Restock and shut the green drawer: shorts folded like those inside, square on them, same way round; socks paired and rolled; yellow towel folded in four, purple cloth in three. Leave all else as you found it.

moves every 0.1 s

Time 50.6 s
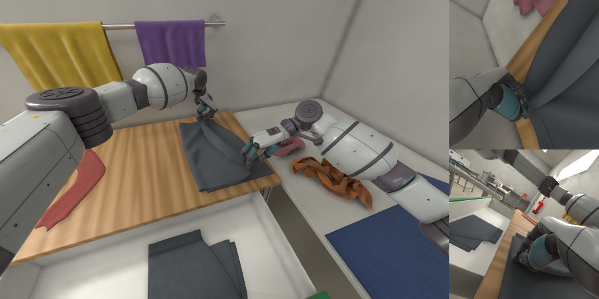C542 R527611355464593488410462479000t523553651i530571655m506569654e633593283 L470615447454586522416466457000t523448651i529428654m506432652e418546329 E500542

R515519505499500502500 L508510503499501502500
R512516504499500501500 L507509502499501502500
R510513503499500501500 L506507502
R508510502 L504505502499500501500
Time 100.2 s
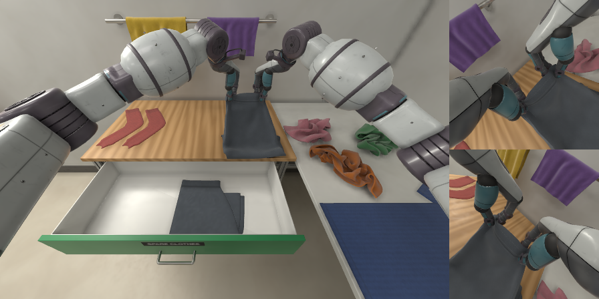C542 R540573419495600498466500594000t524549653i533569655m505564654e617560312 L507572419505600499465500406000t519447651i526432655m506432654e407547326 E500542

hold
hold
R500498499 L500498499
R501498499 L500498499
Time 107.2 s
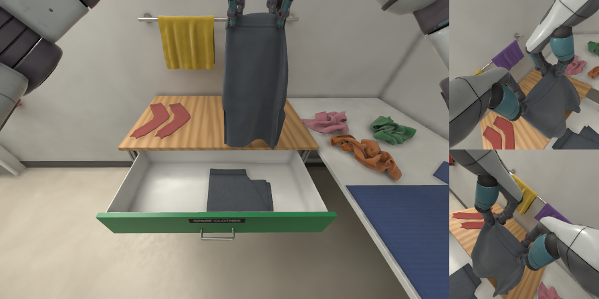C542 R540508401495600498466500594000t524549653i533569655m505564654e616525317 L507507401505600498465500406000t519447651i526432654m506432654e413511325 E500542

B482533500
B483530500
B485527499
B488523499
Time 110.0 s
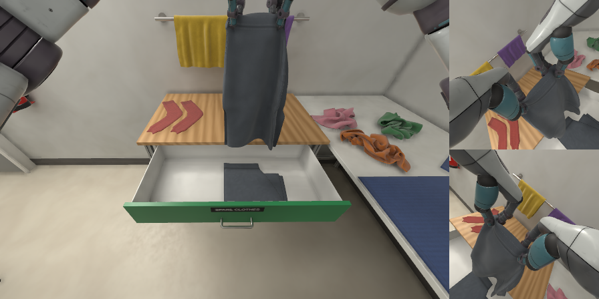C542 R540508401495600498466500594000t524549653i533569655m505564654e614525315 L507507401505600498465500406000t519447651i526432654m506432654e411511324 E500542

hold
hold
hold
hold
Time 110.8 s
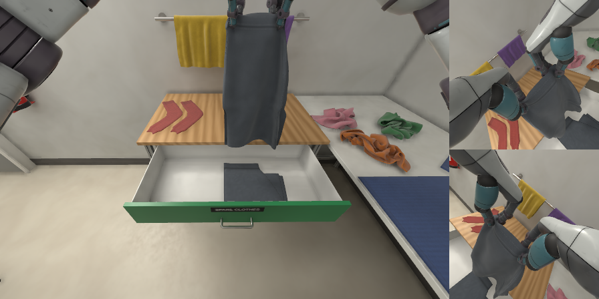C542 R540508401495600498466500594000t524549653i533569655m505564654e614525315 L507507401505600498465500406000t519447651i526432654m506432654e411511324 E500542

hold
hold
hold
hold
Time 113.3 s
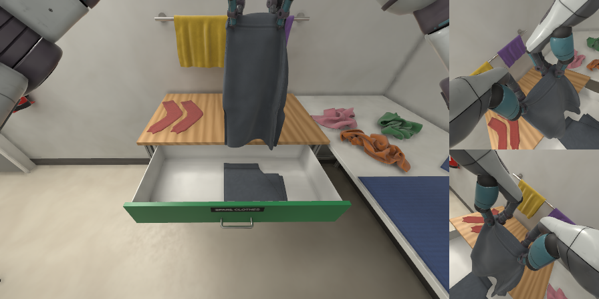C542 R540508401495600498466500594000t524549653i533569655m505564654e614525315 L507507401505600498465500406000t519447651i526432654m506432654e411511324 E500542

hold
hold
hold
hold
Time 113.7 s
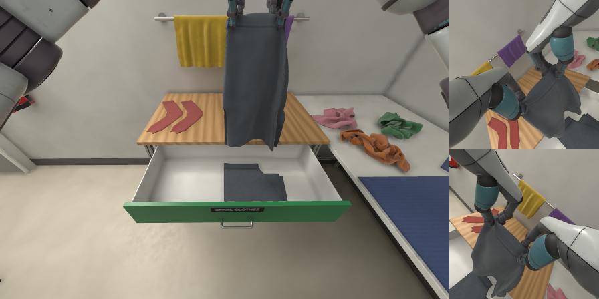C542 R540508401495600498466500594000t524549653i533569655m505564654e614525315 L507507401505600498465500406000t519447651i526432654m506432654e411511324 E500542

hold
hold
R500500499 L500500499
R499501493 L499501493
R499503487 L498503487
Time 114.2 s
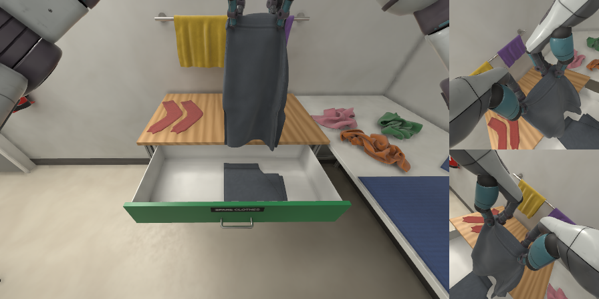C542 R540508400495600498466500594000t524549653i533569655m505564654e614526315 L507507400505600498465500406000t519447651i526432654m506432654e411512324 E500542

R499504486 L497504486
R499506487 L498506487
R500508491 L499508491499499500500
R500510495m501491495 L499510495
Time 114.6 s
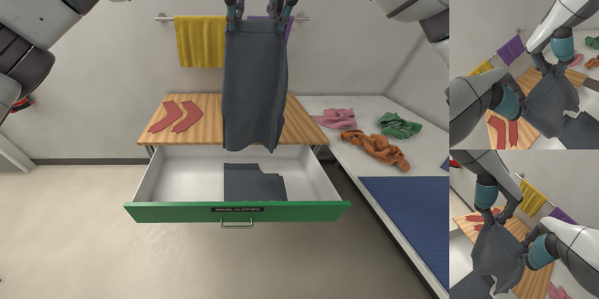C542 R539511395495600499466500594000t524549653i533569655m505564654e617529314 L506510395505600499466500406000t519447651i526432654m506432654e407514324 E500542

R500511499 L500512499
R500514500 L500514500
R501516501 L500516501
R501518502 L500518501
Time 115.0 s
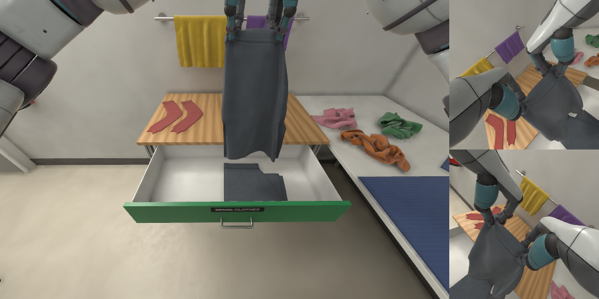C542 R539516395495600498466500594000t524549653i533569655m505564654e619532313 L506515394505600498466500406000t519447651i526432654m506432654e406518324 E500542

R500518502 L499519502e494507499
R500518503e506509496 L499518503e495507499
R500515504 L499515505
R500513506 L499513506
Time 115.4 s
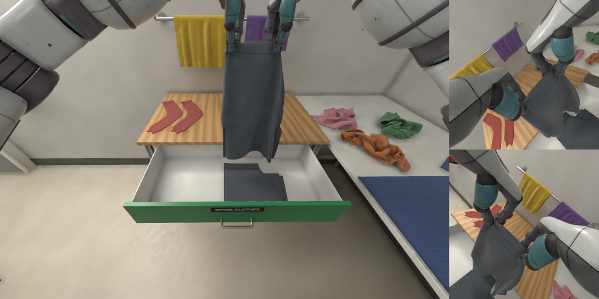C542 R539524396495600498466500594000t524549653i533569655m505564654e621536312 L506523396505600498466500406000t519447651i526432654m506432654e404521324 E500542

R500513508 L499513509
R500512511 L500513512
R500511514 L500512513
R500510515 L500511514
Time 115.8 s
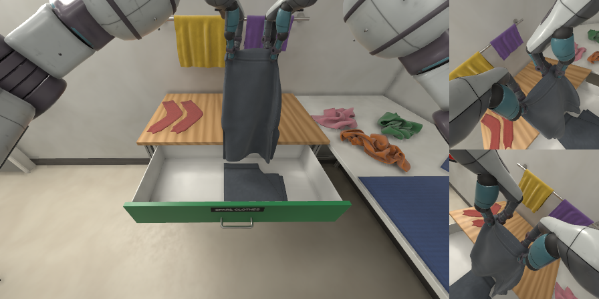C542 R539529400495600498466500594000t524549653i533569655m505564654e620539312 L506528400505600498466500406000t519447651i526432654m506432654e405524325 E500542

R500510515 L499510515
R501510515 L500510515
R500510515 L500510515
R500510514 L500511514
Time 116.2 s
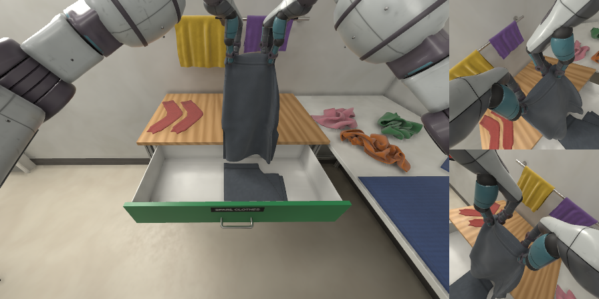C542 R539534407495600498466500594000t524549653i533569655m505564654e617541314 L506533407505600498466499406000t519447651i526432654m506432654e407527326 E500542

R500510513 L499510513
R501509512 L499510512
R500509511 L499510512e501501500
R500509511 L500510511e503502501
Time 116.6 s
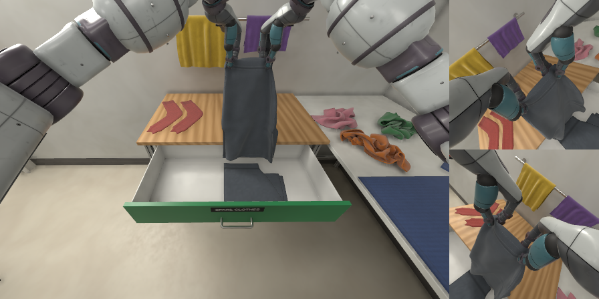C542 R539539413495600498466500594000t524549653i533569655m505564654e615543315 L506538413505600497466499406000t519447651i526432654m506432654e409529326 E500542

R500509512 L500508511e505503502
R500508512 L500509512e505503502
R501509511 L500509512
R500508511 L500509511
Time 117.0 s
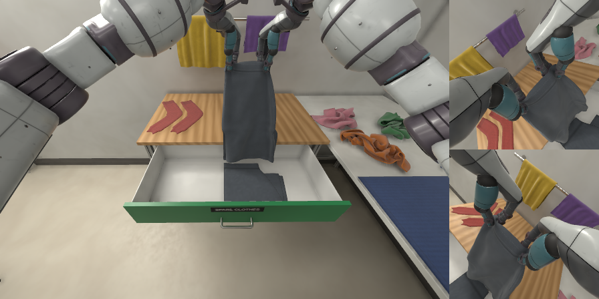C542 R539542417495600498466500594000t524549653i533569655m505564654e612544317 L506541417505600497466499406000t519447651i526432654m506432654e411530327 E500542

R501507511 L500507510501500500500
R500507510 L499507510
L499505506
R500501502
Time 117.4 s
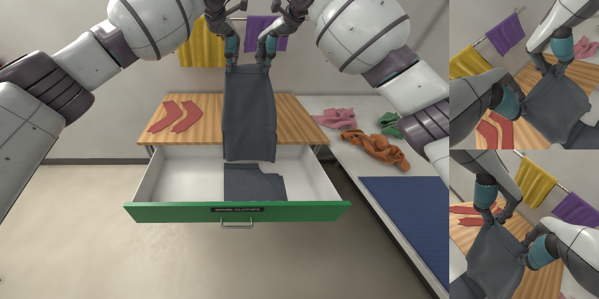C542 R539546422495600498466500594000t524549653i533569655m505564654e610545318 L506545422505600498466500406000t519447651i526432654m506432654e413531328 E500542

hold
hold
R500499499
hold
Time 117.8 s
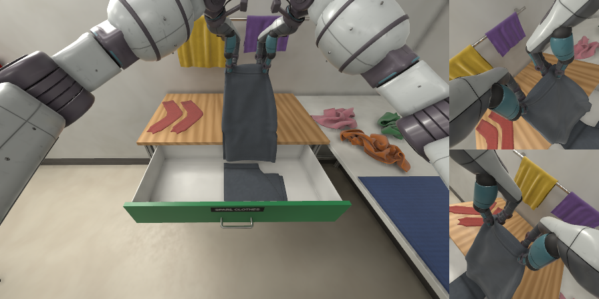C542 R539546422495600498466500594000t524549653i533569655m505564654e611545318 L506545422505600498466500406000t519447651i526432654m506432654e413531328 E500542

hold
hold
hold
hold
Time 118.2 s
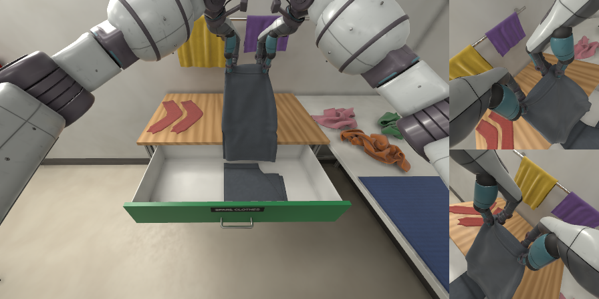C542 R539546422495600498466500594000t524549653i533569655m505564654e611545318 L506545422505600498466500406000t519447651i526432654m506432654e413531328 E500542

hold
hold
hold
hold
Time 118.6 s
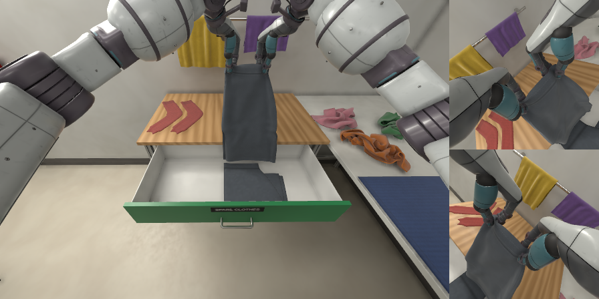C542 R539546422495600498466500594000t524549653i533569655m505564654e611545318 L506545422505600498466500406000t519447651i526432654m506432654e413531328 E500542

hold
hold
hold
hold
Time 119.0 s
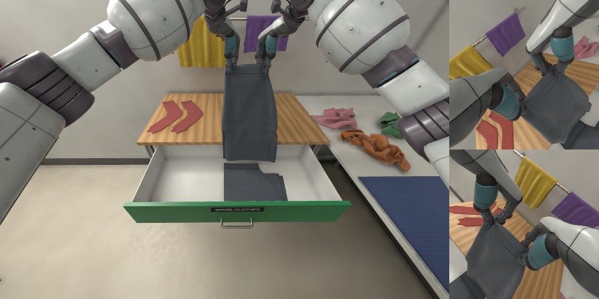C542 R539546422495600498466500594000t524549653i533569655m505564654e611545318 L506545422505600498466500406000t519447651i526432654m506432654e413531328 E500542

hold
hold
hold
hold
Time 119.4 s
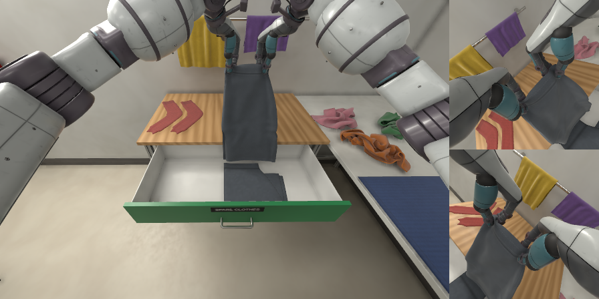C542 R539546422495600498466500594000t524549653i533569655m505564654e611545318 L506545422505600498466500406000t519447651i526432654m506432654e413531328 E500542

hold
hold
hold
hold
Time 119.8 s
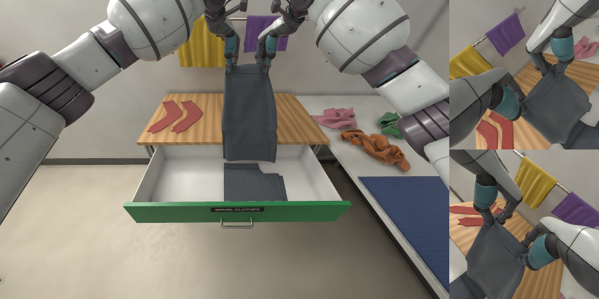C542 R539546422495600498466500594000t524549653i533569655m505564654e611545318 L506545422505600498466500406000t519447651i526432654m506432654e413531328 E500542

R505499496 L504501497
R509499493 L509502493
R511500491e513500492 L511503491
R511501490 L510503490
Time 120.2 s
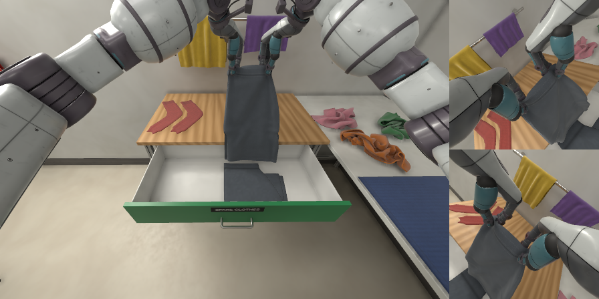C542 R542546419495600498466500594000t524549653i533569655m505564654e614545316 L509546419505600498466500406000t519447651i526432654m506432654e413532328 E500542

R507500489 L507503489
R505501489 L504504488
R502502488 L501504488
R502503486 L500504487
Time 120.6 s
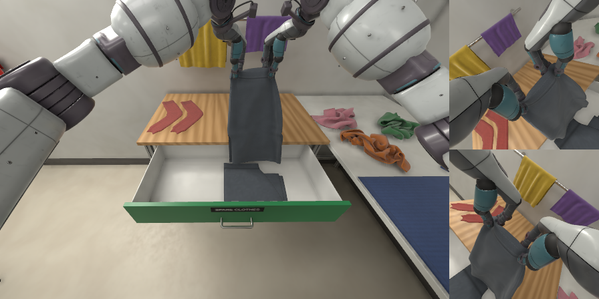C542 R544547414495600499466500594000t524549653i533569655m505564654e618547313 L511548414505600499466500406000t519447651i526432654m506432654e412534328 E500542

R502503485 L500504485
R502503484 L501504483
R501504483 L501505483
R501505483 L500505483e491500497
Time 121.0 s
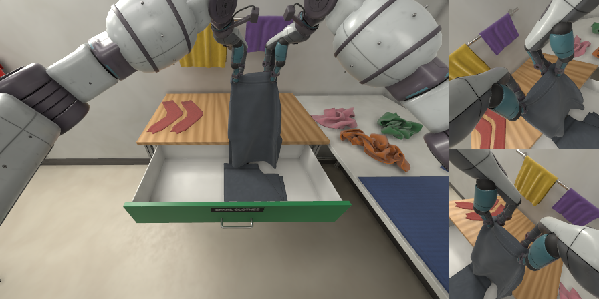C542 R545549407495600499466500594000t524549653i533569655m505564654e623549310 L512550407505600499466501406000t519447651i526432654m506432654e408536327 E500542

R501505483 L499505483
R500504483 L500504483
R500504483 L500505483
R500505484 L499504484
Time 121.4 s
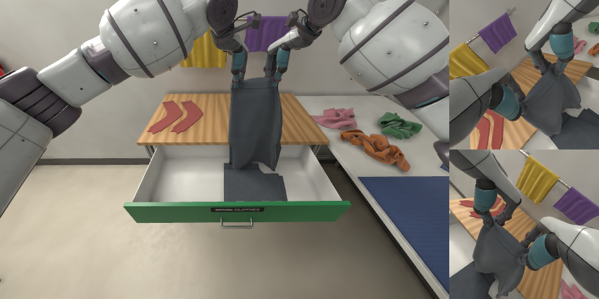C542 R545552400495600499466500594000t524549653i533569655m505564654e627552306 L512552400505600499466501406000t519447651i526432654m506432654e404537325 E500542

R500504484 L499504484
R500504483e511500491 L499504484
R500504483 L499504483
R499504483 L499504483
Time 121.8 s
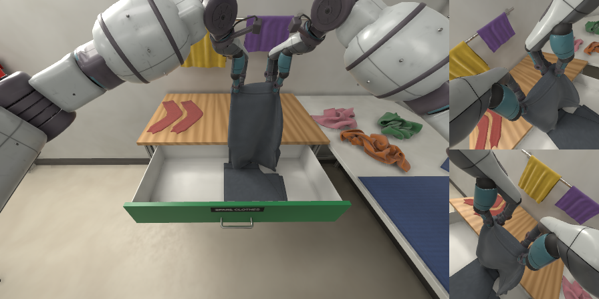C542 R544553393496600499466500594000t524549653i533569655m505564654e631553302 L511554393505600499466501406000t519447651i526432654m506432654e401539324 E500542

R499504483499499501500 L498505484
R499505484 L498505484e493500497
R499505484 L499505483e491499496
R500504484 L499504483
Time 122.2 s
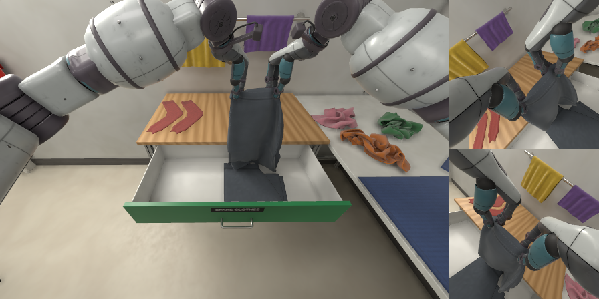C542 R544556386495600498466500594000t524549653i533569655m505564654e634554299 L511556386505600499466501406000t519447651i526432654m506432654e397539322 E500542

R499504483 L498505484
R499506483 L498506484
R499507484 L499507484
R500506484 L499507484
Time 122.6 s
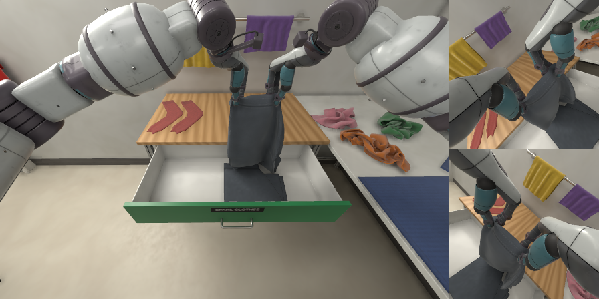C542 R543558379495600499466500594000t524549653i533569655m506564654e638556296 L510559379505600499466501406000t519447651i526432654m506432654e394541321 E500542

R499506483 L498507484
R499507483 L498507483
R499508484 L498507483
R499508484 L498507484
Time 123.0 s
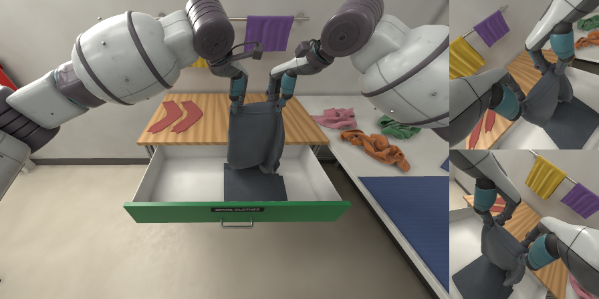C542 R543562372495600499466500594000t524549653i533569655m506564654e641558292 L510562372505600499466501406000t519447651i526432654m506432654e391544319 E500542

R499508483 L498508484e495501497
R499508484 L498508485e495500497
R499504490 L499505490
R500501497
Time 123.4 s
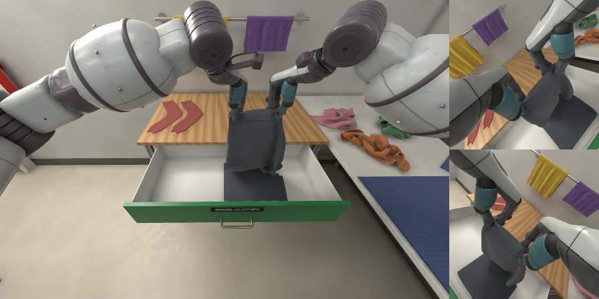C542 R542564367495600499466500594000t524549653i533569655m506564654e643559289 L509565367505600499466501406000t519447651i526432654m506432654e389545318 E500542

hold
hold
hold
hold
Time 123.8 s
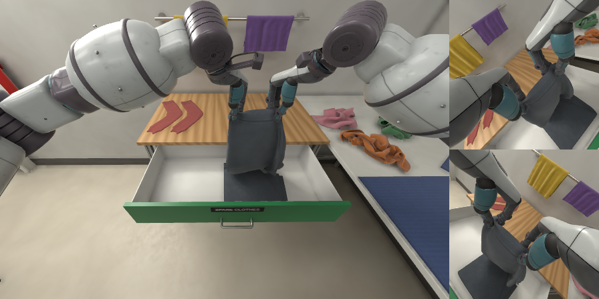C542 R542565367495600498466500594000t524549653i533569655m506564654e643559289 L509565367505600498466500406000t519447651i526432654m506432654e389545318 E500542

hold
hold
hold
hold
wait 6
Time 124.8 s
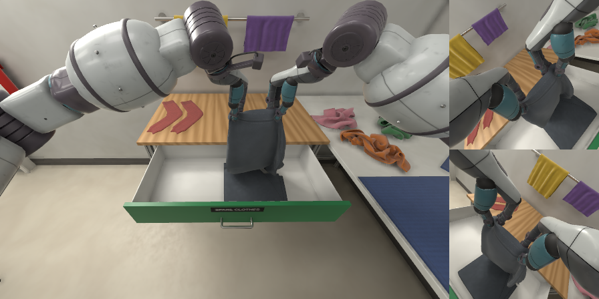C542 R542564367495600498466500594000t524549653i533569655m506564654e643559289 L509565367505600498466500406000t519447651i526432654m506432654e389545318 E500542

R500495505 L500495505
R500491511 L500490511
R500489514 L500487514
R501489514e495492508 L500488514
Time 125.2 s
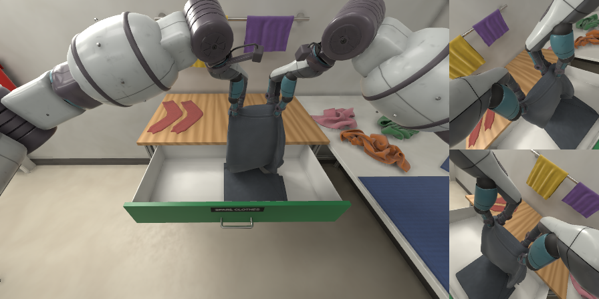C542 R542562371495600498465500594000t524549653i533569655m506564654e641558292 L509562370505600498466500406000t519447651i526432654m506432654e390543319 E500542

R502489513 L501488513
R501489512 L501488513
R501489513 L501488513
R501489513 L501489513
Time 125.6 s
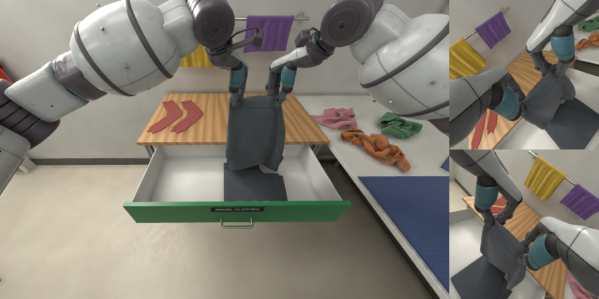C542 R543557376495600498465500594000t524549653i533569655m506564654e638555295 L510556376505600498466500406000t519447651i526432654m506432654e393541320 E500542

R502489513 L501489514
R502490513 L501489513
R502490513 L501489513e507490503
R502490514 L502489513
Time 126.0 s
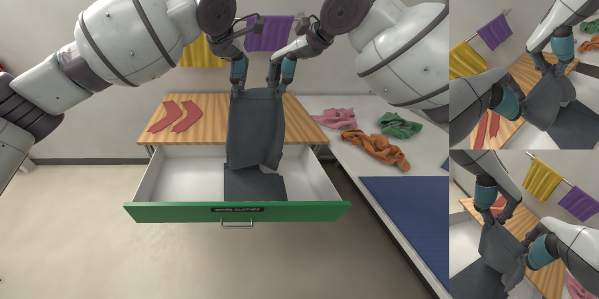C542 R544553382495600498465500594000t524549653i533569655m506564654e636553298 L510552382505600498466500406000t519447651i526432654m506432654e396538322 E500542

R502490514 L502490514
R502491513 L502491514
R503490514 L502489514
R504489514 L503489514
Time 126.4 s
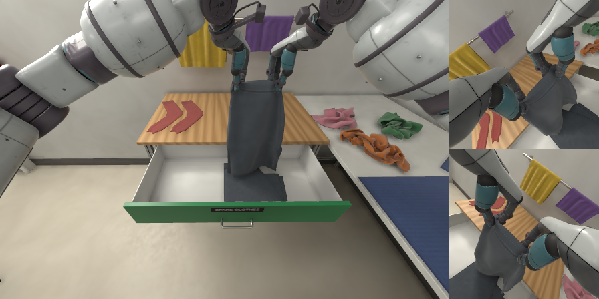C542 R544549388495600498465500594000t524549653i533569655m506564654e633552301 L511548388505600498466500406000t519447651i526432654m506432654e399535323 E500542

R504488515 L504489515
R505488515 L504489515
R506489516 L505488515
R506489515 L506489515
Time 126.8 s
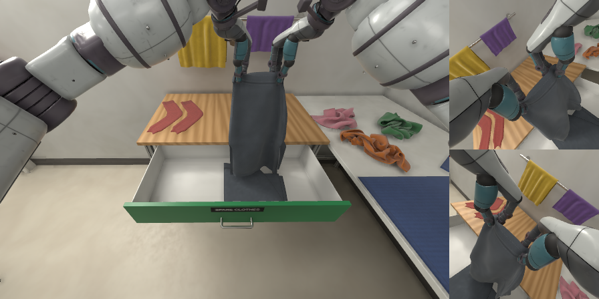C542 R547545395495600498465500594000t524549653i533569655m506564654e630549304 L513543394505600498466500406000t519447651i526432654m506432654e405533325 E500542

R507490515 L506490515
R507491514501500499500 L506492514e510492503
R507493512e498493502 L507494512e511492504
R508496510 L507496510e511494503
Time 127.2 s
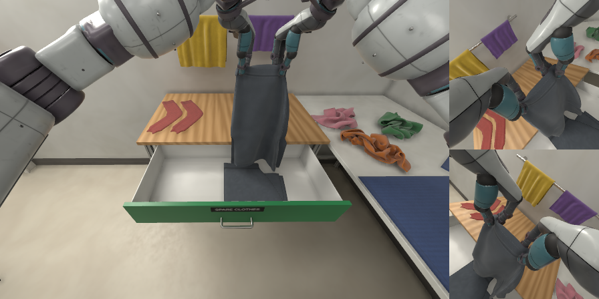C542 R549541400495600498465500594000t524549653i533569655m506564654e627546306 L516540400505600498466499406000t519447651i526432654m506432654e410529327 E500542

R509497508 L508497508
R510500506 L509500507
R511502506 L510503506
R510501505 L510503505
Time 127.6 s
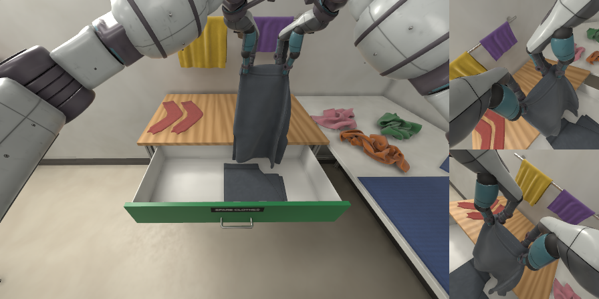C542 R553542404495600498465500594000t524549653i533569655m506564654e628546306 L520540404505600498466500406000t519447651i526432654m506432654e414529328 E500542

R506501503 L506502503
hold
hold
hold
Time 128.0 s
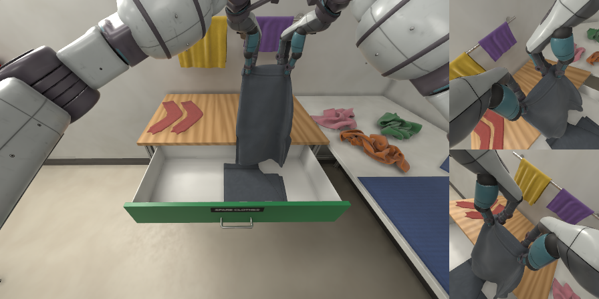C542 R555542405495600498465500594000t524549653i533569655m506564654e628546306 L522541405505600498466500406000t519447651i526432654m506432654e416530329 E500542

hold
hold
hold
hold
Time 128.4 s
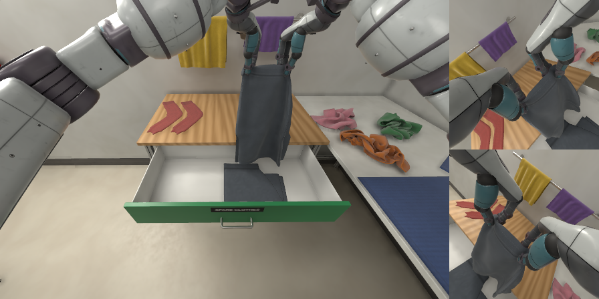C542 R555542405495600498465500594000t524549653i533569655m506564654e628546306 L522541405505600498466500406000t519447651i526432654m506432654e416530329 E500542

hold
hold
hold
hold
